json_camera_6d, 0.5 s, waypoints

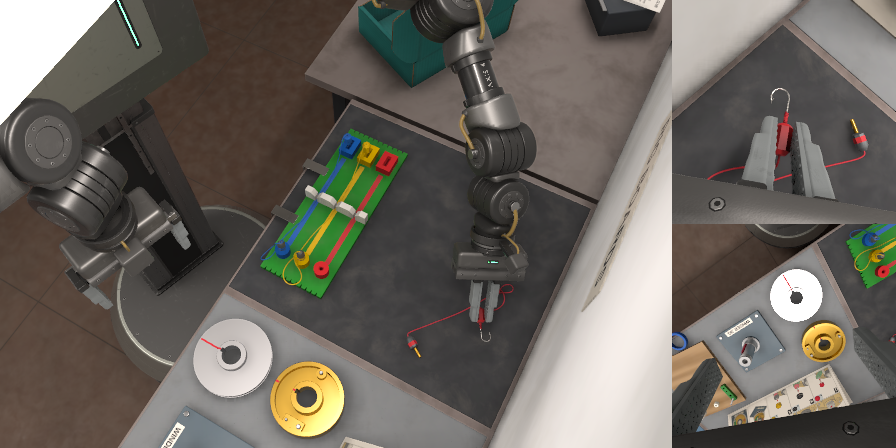R -244 56 846, 5 44 90, 75 -61 26, 110. L 244 150 1125, -4 93 38, -100 -3 -3, 13. Base. Camera 1166, -5 -44 -90
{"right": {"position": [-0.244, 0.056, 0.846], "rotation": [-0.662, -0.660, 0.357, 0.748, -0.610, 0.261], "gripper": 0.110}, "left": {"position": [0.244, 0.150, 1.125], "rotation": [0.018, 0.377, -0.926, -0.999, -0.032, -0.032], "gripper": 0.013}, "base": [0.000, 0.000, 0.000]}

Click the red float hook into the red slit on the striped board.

{"right": {"position": [-0.244, 0.056, 0.846], "rotation": [-0.662, -0.659, 0.357, 0.748, -0.610, 0.260], "gripper": 0.110}, "left": {"position": [0.197, 0.038, 1.135], "rotation": [0.427, 0.730, -0.533, -0.846, 0.115, -0.521], "gripper": 0.000}, "base": [0.000, 0.000, 0.000]}
